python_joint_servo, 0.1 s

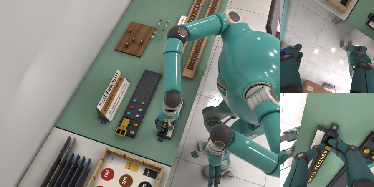R joints 137 8 -100 70 110 -71 84, 446 183 40, 8 -3 -100, 100 3 7, 8, tips 0 -13 145, 12 10 145, -12 13 147. L joints -22 95 79 109 -72 115 -66, 330 480 234, 0 0 -100, 0 -100 0, 126, tips 0 75 145, 12 -74 147, -12 -74 147. Torso joints 367. Base. Camera 634 978 1394, -5 -60 -80, -100 9 0
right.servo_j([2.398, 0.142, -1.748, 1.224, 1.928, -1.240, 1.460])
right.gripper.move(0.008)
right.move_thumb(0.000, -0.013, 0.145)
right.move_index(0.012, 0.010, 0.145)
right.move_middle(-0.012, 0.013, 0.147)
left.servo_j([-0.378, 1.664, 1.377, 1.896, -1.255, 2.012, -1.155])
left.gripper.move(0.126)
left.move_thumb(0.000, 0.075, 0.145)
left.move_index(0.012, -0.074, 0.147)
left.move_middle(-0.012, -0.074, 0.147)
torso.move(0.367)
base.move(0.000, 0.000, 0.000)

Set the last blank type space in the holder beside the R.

right.servo_j([2.396, 0.147, -1.749, 1.232, 1.926, -1.236, 1.463])
right.gripper.move(0.000)
right.move_thumb(0.000, -0.010, 0.144)
right.move_middle(-0.012, 0.009, 0.145)
